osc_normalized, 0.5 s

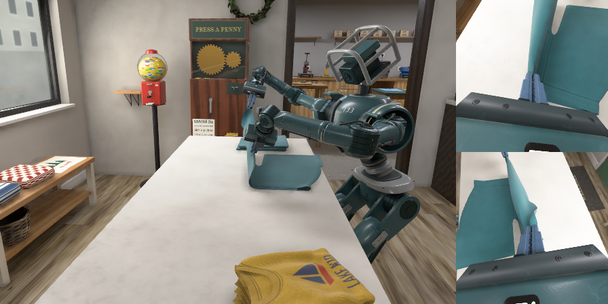R 422 -323 1061, 38 58 -72, 92 -32 22, 3. L 509 73 952, 4 -69 -73, -96 18 -22, 3. Base. Camera 857 1287 1296, -19 -94 -27, -98 20 0

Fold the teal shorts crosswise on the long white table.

[-0.225, 0.070, 0.069, -0.002, -0.052, 0.103, 0.98, -0.125, 0.039, 0.038, -0.044, -0.046, -0.100, 0.98, 0.000, 0.000, 0.000]
